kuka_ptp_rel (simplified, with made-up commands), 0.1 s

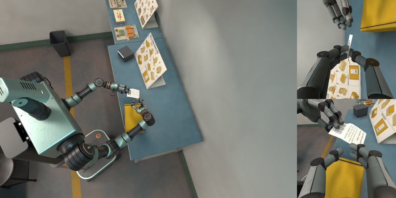R joints 17 1 81 61 -84 18, 551 -40 964, 17 87 -47, 97 -23 -8, 13, tips 0 -16 146, 12 14 147, -12 14 146. L joints -4 -4 104 54 -55 -58, 550 61 981, 65 -68 -34, -29 19 -94, 0, tips 0 10 146, 12 -2 144, -12 -4 145. Torso joints 810. Base. Camera 220 -451 2167, 32 28 -91, 77 -63 8

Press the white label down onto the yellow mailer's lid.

R: PTP_REL {A1 0.01, A2 0.07, A3 -0.03, A4 0.09, A5 0.01, A6 -0.02}
R: GRIP(13.3)
L: PTP_REL {A1 0.01, A2 -0.09, A3 0.01, A4 -0.12, A5 -0.03, A6 0.00}
SET_base({forward -13.7, left -24.2, turn_left -0.09})
